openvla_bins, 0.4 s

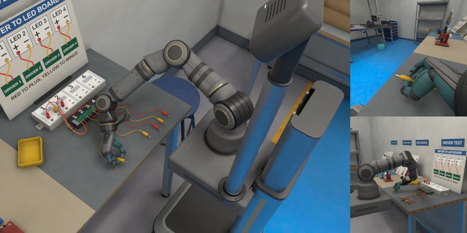R -196 162 1262, 51 76 40, -52 65 -56, 2, tips 15 27 90, 15 48 92, 5 37 57. Base. Camera 1117, 7 -62 -78

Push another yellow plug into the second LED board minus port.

128 127 128 128 128 128 0 128 128 128 128 128 128 128 128 128 128 128 128
